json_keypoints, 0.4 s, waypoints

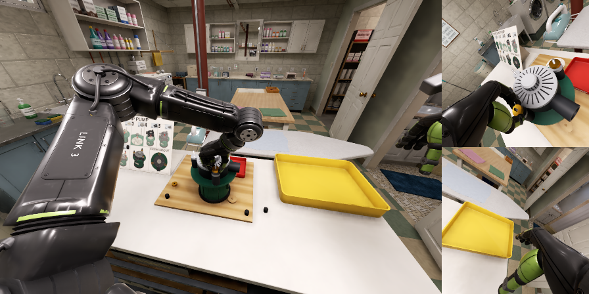R 578 -241 1208, -1 0 -100, 100 -4 -1, 96, tips 15 -12 123, 21 106 124, 4 106 125, -13 107 122, -28 104 102. L 437 237 1083, -1 1 -100, -7 -100 -1, 17, tips 17 -30 124, 23 -61 125, 6 -62 125, -10 -42 57, -22 -42 51. Base. Camera 103 40 1424, 74 39 -55, 47 -88 0
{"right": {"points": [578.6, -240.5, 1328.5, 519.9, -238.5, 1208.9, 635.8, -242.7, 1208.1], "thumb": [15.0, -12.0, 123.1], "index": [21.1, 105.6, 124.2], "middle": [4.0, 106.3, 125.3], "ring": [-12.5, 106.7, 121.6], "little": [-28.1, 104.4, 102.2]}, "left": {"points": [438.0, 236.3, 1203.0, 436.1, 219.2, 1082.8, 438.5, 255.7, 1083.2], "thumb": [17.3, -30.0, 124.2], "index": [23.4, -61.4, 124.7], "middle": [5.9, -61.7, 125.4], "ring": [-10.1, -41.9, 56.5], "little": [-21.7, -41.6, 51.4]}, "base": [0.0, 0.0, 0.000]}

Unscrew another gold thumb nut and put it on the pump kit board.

{"right": {"points": [578.6, -239.5, 1328.7, 519.8, -237.6, 1209.1, 635.7, -241.9, 1208.3]}, "left": {"points": [437.5, 237.3, 1204.3, 442.4, 228.7, 1084.2, 432.6, 248.4, 1084.4], "thumb": [17.0, -49.7, 117.6], "index": [22.6, -53.8, 122.7], "middle": [5.4, -51.0, 120.8], "ring": [-10.5, -41.7, 56.8], "little": [-21.0, -40.8, 52.0]}, "base": [-0.1, -0.2, 0.000]}
